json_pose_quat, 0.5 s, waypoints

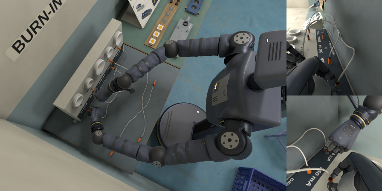R 713 74 146, 74 -29 -60, 19 95 -23, 1, tips 15 35 124, 16 57 126, 7 45 65, -10 42 58, -21 41 53. L 734 174 57, 77 -19 -61, 20 98 -5, 1, tips 15 -36 124, 16 -58 126, 7 -45 65, -10 -42 59, -21 -41 53. Base. Camera 429 367 1105, 2 -34 -94, -97 -24 6
{"right": {"position": [0.713, 0.074, 0.146], "rotation": [0.422, 0.040, 0.894, -0.146], "gripper": 0.001, "thumb": [0.015, 0.035, 0.124], "index": [0.016, 0.057, 0.126], "middle": [0.007, 0.045, 0.065], "ring": [-0.010, 0.042, 0.058], "little": [-0.021, 0.041, 0.053]}, "left": {"position": [0.734, 0.174, 0.057], "rotation": [0.434, 0.081, 0.895, -0.068], "gripper": 0.001, "thumb": [0.015, -0.036, 0.124], "index": [0.016, -0.058, 0.126], "middle": [0.007, -0.045, 0.065], "ring": [-0.010, -0.042, 0.059], "little": [-0.021, -0.041, 0.053]}, "base": [0.000, 0.000, 0.000]}

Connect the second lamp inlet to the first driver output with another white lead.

{"right": {"position": [0.722, 0.072, 0.145], "rotation": [0.424, 0.044, 0.894, -0.137], "gripper": 0.000, "thumb": [0.016, 0.042, 0.122], "index": [0.017, 0.049, 0.124], "middle": [0.007, 0.045, 0.064], "little": [-0.021, 0.041, 0.052]}, "left": {"position": [0.742, 0.172, 0.055], "rotation": [0.433, 0.077, 0.895, -0.076], "gripper": 0.000, "thumb": [0.016, -0.043, 0.122], "index": [0.017, -0.051, 0.124], "ring": [-0.010, -0.042, 0.058]}}
